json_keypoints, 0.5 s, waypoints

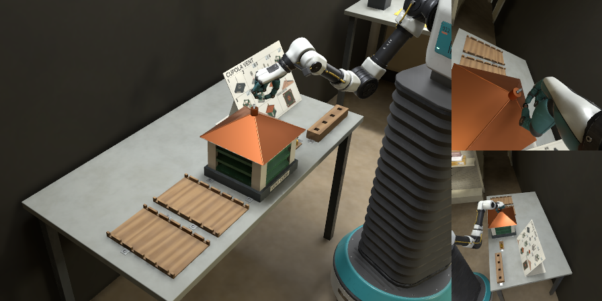R 573 -332 298, 17 -13 -98, 96 -21 20, 4, tips 17 32 107, 18 57 109, 6 44 65, -10 42 58, -22 42 52. Base. Camera 1499 984 1222, -41 -70 -58, -86 50 1
{"arm": {"points": [551.7, -316.5, 414.9, 561.3, -329.6, 295.4, 584.2, -334.6, 300.2], "thumb": [16.8, 31.6, 107.4], "index": [18.3, 56.5, 109.3], "middle": [6.3, 44.4, 64.6], "ring": [-9.6, 41.8, 57.5], "little": [-21.9, 41.7, 52.0]}, "base": [0.0, 0.0, 0.000]}

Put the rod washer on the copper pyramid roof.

{"arm": {"points": [589.2, -300.6, 425.2, 606.9, -317.9, 307.4, 626.0, -321.0, 312.4], "thumb": [16.3, 32.6, 105.4], "index": [19.3, 51.6, 106.3], "middle": [6.3, 44.3, 67.4], "ring": [-9.8, 41.8, 59.6], "little": [-20.8, 40.5, 54.2]}, "base": [0.2, -0.1, 0.000]}
